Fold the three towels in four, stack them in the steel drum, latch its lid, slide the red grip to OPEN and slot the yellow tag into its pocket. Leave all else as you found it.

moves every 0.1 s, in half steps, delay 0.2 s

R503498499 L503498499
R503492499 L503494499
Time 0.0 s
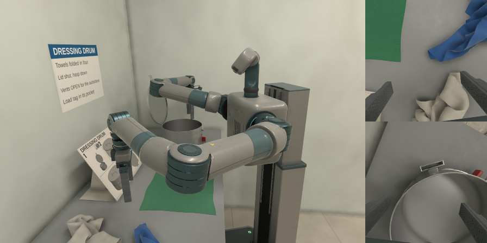C517 R510618663500600500516500401128e462550594 L443621436500600500516500401128e500564373

R503480499e498484496 L503480499e498484503
R501460498e499466494 L503460499e498466503
R502442497e499452494 L503442499e498450503
R504440498e499448494 L503440499e498448503
R503442499e499448494 L501442498e498450503
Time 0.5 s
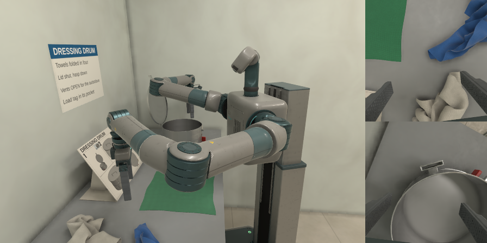C517 R510614663500600500516500401128e462545594 L443617436500600500516500401128e500559374

R503450499e498454496 L501450498e498454503
R501450498e498454496 L501450498e499454502
R503452499e496456495 L503452499e499454502
R503462499e495460497 L504462498e497458501
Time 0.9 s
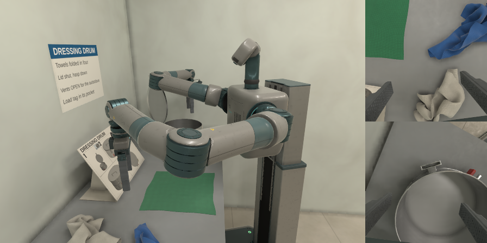C517 R510605663500600500516500401128e462536594 L443608436500600500516500401128e500551374

R503478499e497478498
hold
hold
hold
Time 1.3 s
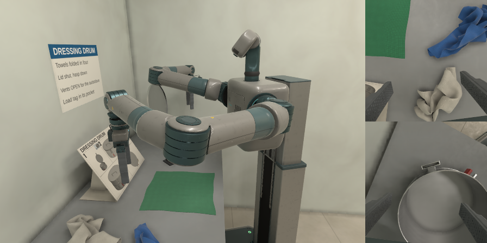C517 R510600663500600500516500401128e462531594 L443602436500600500516500401128e500546373

hold
hold
B498501498
B491506490
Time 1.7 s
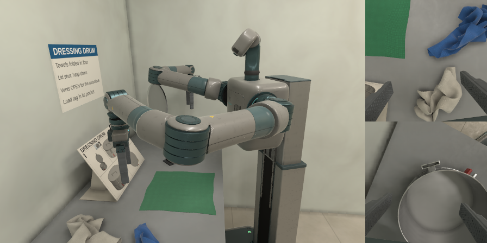C517 R510600663500600500516500401128e462531594 L443602436500600500516500401128e500546373

L503498499 B479515477
B468524464
B459530454
B453535448
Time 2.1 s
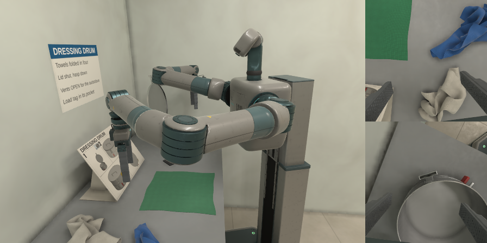C517 R527600663501600500510500401128e476531598 L447603441501600500510500401128e501545374

B450537445
B453535446
B458531452
B466525461
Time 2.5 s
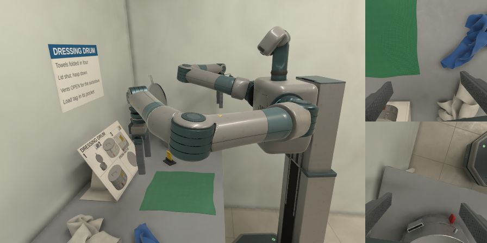C517 R577599658500600500494500400128e514531602 L462602451500600500494500400128e503546378

B476518472
B488509485
hold
hold
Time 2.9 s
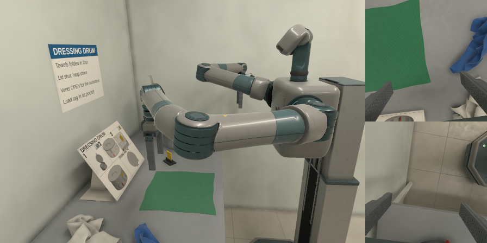C517 R602599652500600500486500401128e534531601 L470602456500600500486500401128e504546380

hold
hold
hold
hold
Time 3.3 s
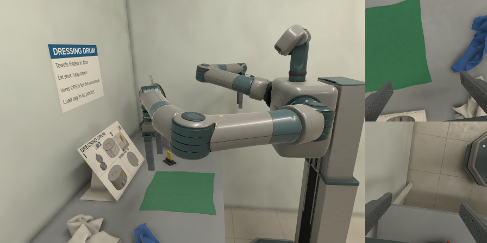C517 R600600653500600500486500401128e534531602 L468603457500600500486500401128e504546380

hold
hold
hold
hold
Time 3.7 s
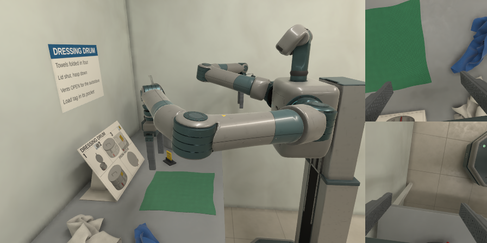C517 R601599652500600500486500401128e534531601 L469602456500600500486500401128e504546380

hold
L442490526513512531460
L380480554524524562460
L336460576530538588460e504520486
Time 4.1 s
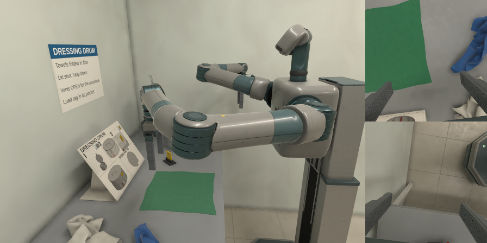C517 R601600652500600500486500401128e534531602 L467602457497600501485501401113e504546380

L331436584529546597460e506520484
L343408587524552600500e506522484
L362388588519556602500e506526484
L388372589512558604500e506530484
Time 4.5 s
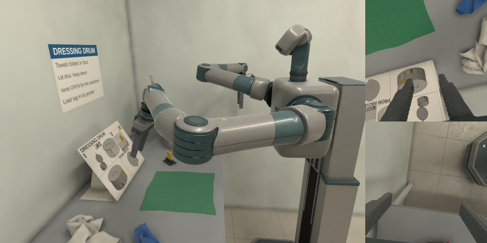C517 R601600652500600500486500401128e534531602 L443596469458588520464504407047e505548378

L417362589507562605500e507532483
Re494502494 L453356589499564605500e506530487
L486358589495564605500e504532486
Re496502495 L522366587488564605500e505530489
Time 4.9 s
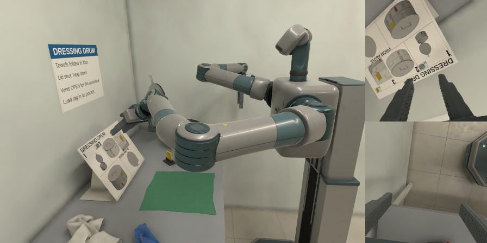C517 R601600652500600500486500401128e534531602 L424576484427552545438480424047e505551376

Re494502494 L551380585483564604500e505528489
L583400582477564603500
L605422577475564601500
L626452570472562599500
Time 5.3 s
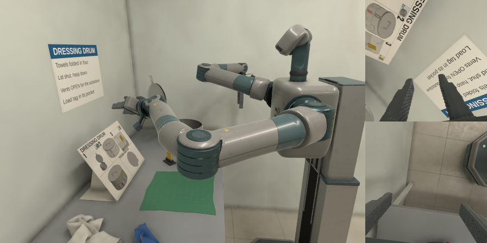C517 R601599652500600500486500401128e534531601 L429552501432509573442433454047e507556373

L637478561469562597500
L647506550464562596500
L652530539462562597500
L654562526458564595500
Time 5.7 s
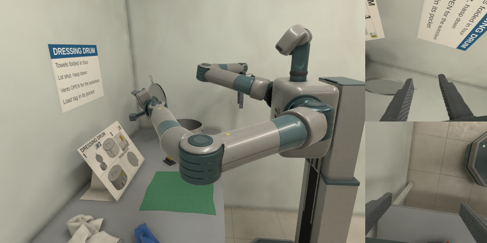C517 R601600652500600500486500401128e534531601 L450547512462494592478404485047e508557371

L649592511455564593500
L638620489452564590500
L624640470448562588500
L604654449446562584500
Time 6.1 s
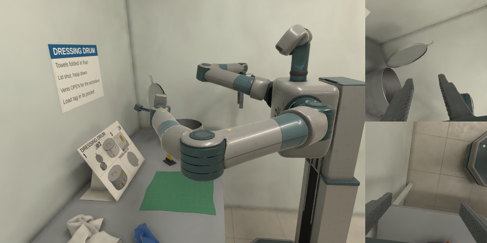C517 R601600652500600500486500401128e534531601 L472557515494504600525403506047e509554370

L586664432444560580500
L564668415442558576500
L542668401439556573500
L520660384437554566500e499434519
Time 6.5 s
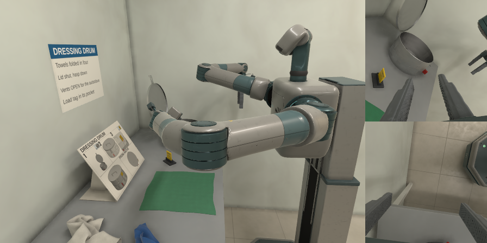C517 R601600652500600500486500401128e534531601 L490587506519542589575435514047e510546368

L498650369434552562500
L480636357432548558500
L465622347432546555500
L454606339431544553500
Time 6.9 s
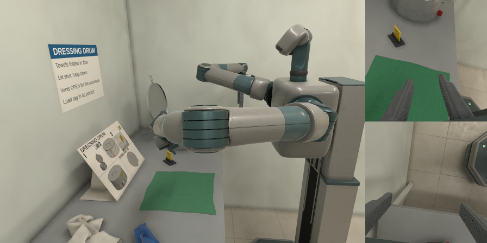C517 R601600652500600500486500401128e534531601 L491613485520577561596472504047e511535370

L447590342432538548500e498462521
L460558384451526534500
L477528437471514519500
hold
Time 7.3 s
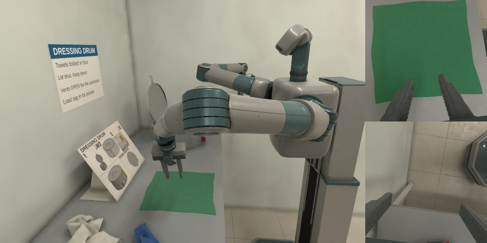C517 R601599652500600500486500401128e534531601 L484628463507596529599496489047e511529372

hold
hold
hold
hold
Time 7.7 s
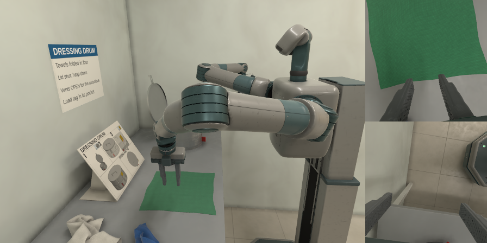C517 R601600652500600500486500401128e534531601 L482630458503598520599500485047e511528373

hold
L506498499
hold
hold
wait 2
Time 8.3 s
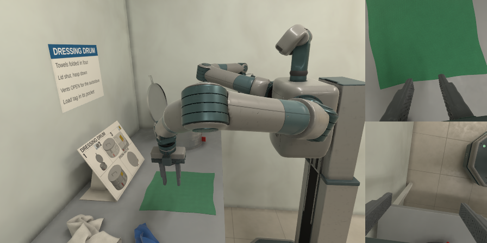C517 R601599652500600500486500401128e534531601 L483630458503598520599500485047e511527373

hold
R502500501502500501500
R501502506504500501500
R501506510509498501500
R499508516512498501500e493496488
R497510522516498501500e493492486
R498512528521498502500e493490486
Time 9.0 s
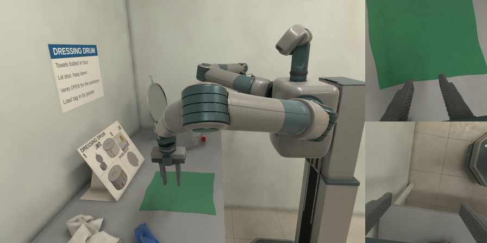C517 R601600653500600502486502401128e534531601 L483630458503598520599500485047e511527373

R498514532523500501500e491488482
R500514536526500501500e491488482
R501514539530502498500e491482477
R505512539533504498500e489484476
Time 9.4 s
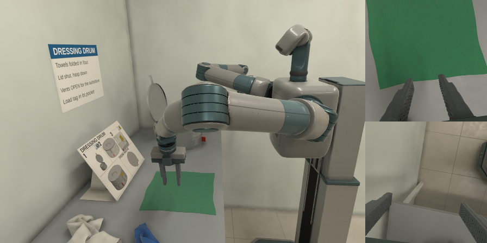C517 R600602658499599512487512402128e534529600 L483630458503598520599500485047e511527373

R508508539536508497500e489482473
R514504536537510496500e489482473
R522500532539514492500e488478468
R531498526538520490500e489476466
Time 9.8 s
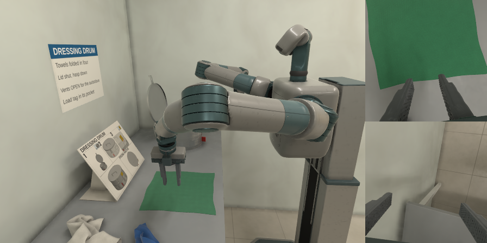C517 R601605665501595532485532407128e532525596 L483630458503598520599500485047e511527373

R543490519537526488500e489474466
R556476513538534487500e493468467
R572456512539542488500e497462469
R585440509541546486500e499458468
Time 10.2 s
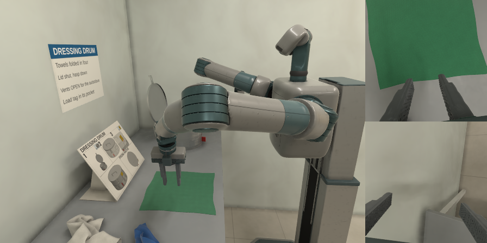C517 R606605670511585552477553418128e532521591 L483630458503598520599500485047e511527373

R592430503536544478500e501460469
R588426498527536467500e497466464
R576422498516524455500e490478462
R567420494507518447500e486486459
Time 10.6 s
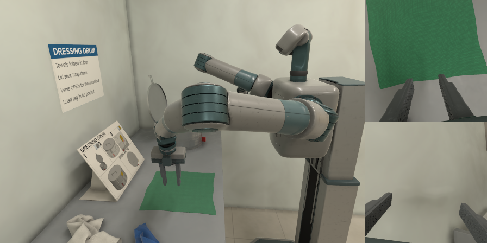C517 R619595672533570564465571440128e532514587 L483630458503598520599500485047e511527373

R558414488500516442500e485490458
R552412480496518442500e485492458
R547410469493520442500
R541408457491524446500e486492457
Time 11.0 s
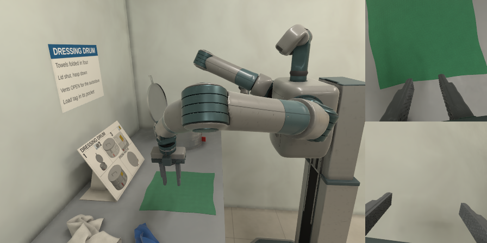C517 R630582671558554561482582446128e530511581 L483630458503598520599500485047e511527373

R533408447487526448500e488488456
R526410436485530451500e490488457
R518414426481532456500e491494460
R510418417481536461500e489494459
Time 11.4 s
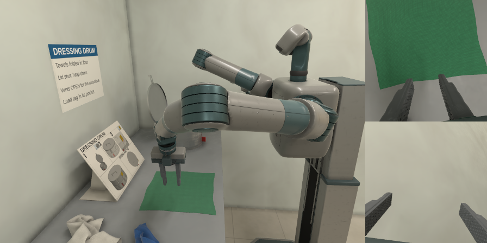C517 R636569665577537551499582443128e529510576 L483630458503598520599500485047e511527373

R502424410478538464500e490496462
R492430403478538468500e492494461
R487434397476540472500e492496461
R477440393475542476500e492494461
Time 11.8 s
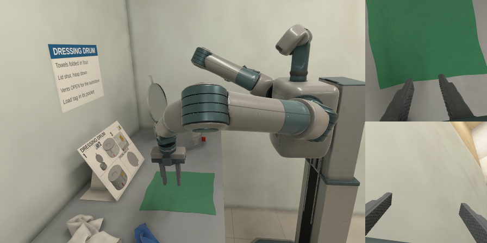C517 R638555652592522532506574433128e527508569 L483630458503598520599500485047e511527373

R471446392475542481500e493496464
R462452391473542487500e494496465
R457456392473542489500e493498467
R451462393473542494500e494500469
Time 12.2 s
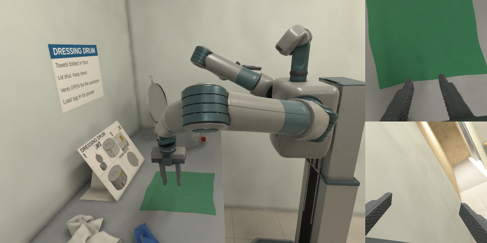C517 R634545635599510507499563422128e526507563 L483630458503598520599500485047e511527373

R449466396473542497500e494500472
R444470400474540499500e496500473
R442474406474538502500e496500473
R440476410476536503500e496500473
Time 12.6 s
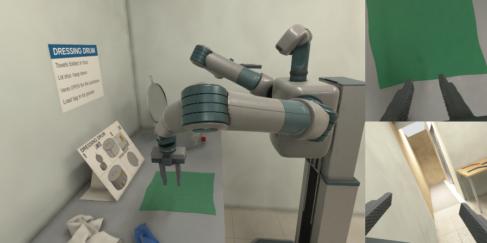C517 R624537615598505480480549415128e526505556 L483630458503598520599500485047e511527373

R440478417477534506500e497502476
R441482422477532506500
R444484429478530507500
R447486436481528507500
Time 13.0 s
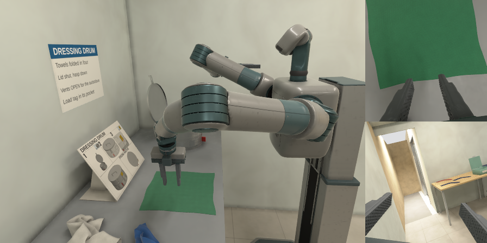C517 R614534600592503460462536415128e525505551 L483630458503598520599500485047e511527373

R451486443484526509500
R455488448486524507500e497504486
R460488456487520508500e496506488
R465490462488516507500
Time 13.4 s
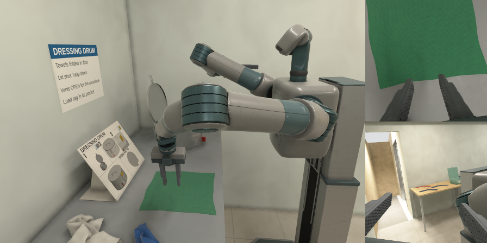C517 R604531589584502446448524418128e526504548 L483630458503598520599500485047e511527373

R471492471491514506500
R478494478492512504500
R486496486495508504500
R492496490
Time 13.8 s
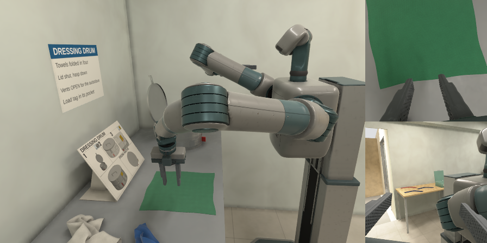C517 R598530583579501439440517422128e525504546 L483630457503598520599500485047e511527373

R499498494499502502500
hold
R503500499
hold
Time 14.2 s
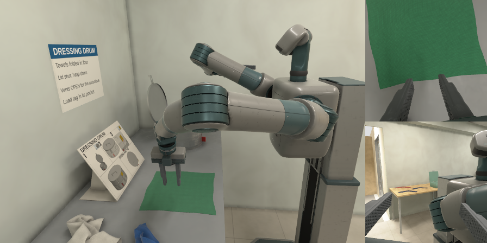C517 R596529581577501437437515424128e525504546 L483630458503598520599500485047e511527373

hold
hold
hold
R504498501
R506498502
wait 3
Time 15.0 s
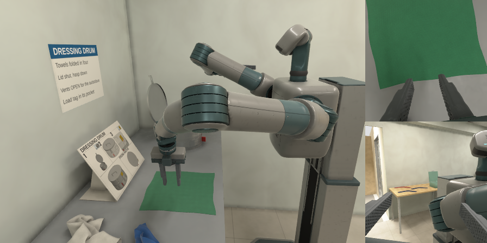C517 R597529581577501437437515424128e526504546 L483630458503598520599500485047e511527373

hold
R503498499
R504498501501502498500
R506496499
R507496500502502497500
R507494500503504495500e491516506
R509492501504504493500e489522509
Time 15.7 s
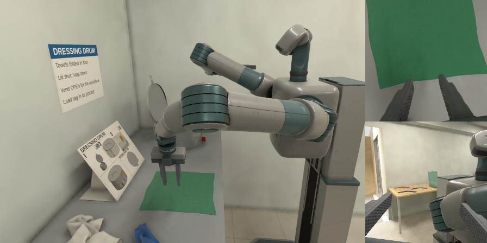C517 R597529581577501436437516424128e526504546 L483630457503598520599500485047e511527373

R511490502506506492500e488526511
R511488502507506490500e488526511
R512486501508506488500e488526514
R512482501508508488500e487528516
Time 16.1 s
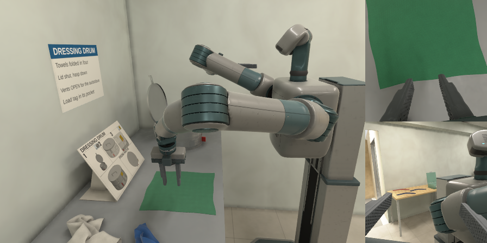C517 R598528582575500434435520427128e524507548 L483630457503598520599500485047e511527373

R513482499509508487500e486532517
R513480499508510484500e485536519
R512478496511510481500e484542521
R511476495512510479500e486542522
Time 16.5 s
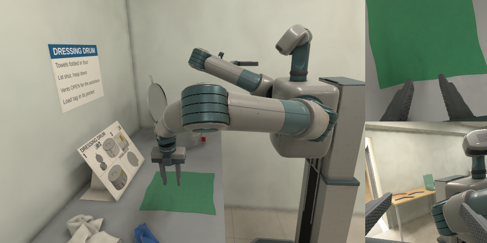C517 R600525582572498430434528431128e522511551 L483630458503598520599500485047e511527373

R510472492513510480500e486544522
R508470491514512478500e486546524
R508468488514512476500e485552526
R506468487515514474500e486556529
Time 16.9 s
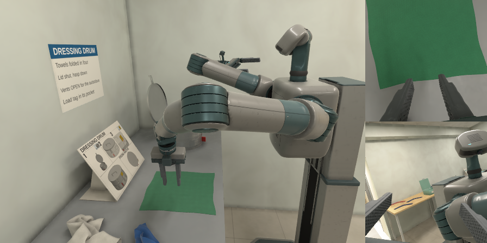C517 R601522581568495426434539436128e521516554 L483630458503598520599500485047e511527373

R502466482516514472500e486560529
R499464480517514471500e487562530
R495462475518514469500e488564528
R490464472519514467500e490568529
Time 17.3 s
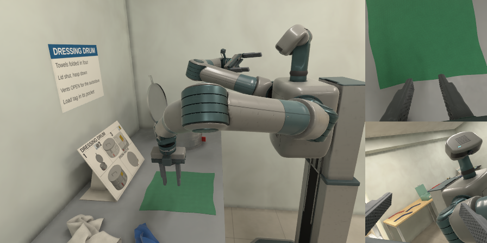C517 R601516578560493420436556447128e518526561 L483630458503598520599500485047e511527373

R483462467519516465500e492572530
R478464464520516463500e493576532
R472464459521516461500e497580534
R465468455524516461500e498582532
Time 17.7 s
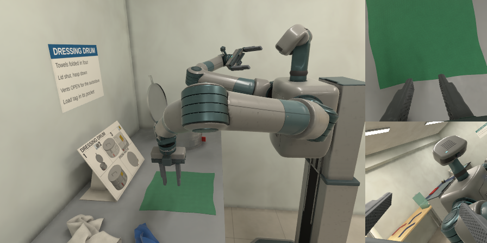C517 R599510573551492414445573460128e517537566 L483630458503598520599500485047e511527373

R458470451523516458500e503584536
R452476446524516456500e506588535
R443480441526518455500e508586534
R436488438526518455500e511592534
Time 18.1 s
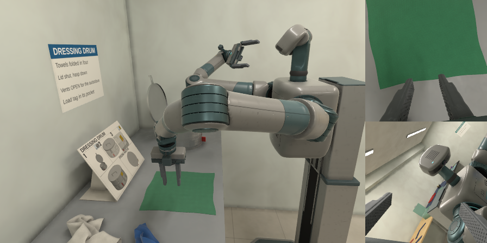C517 R593504566541493409461589476128e517550572 L483630458503598520599500485047e511527373

R428496435527516453500e517592536
R421508431528516451500e519596532
R416520427531516451500e522598532
R413532425532516449500e528596533
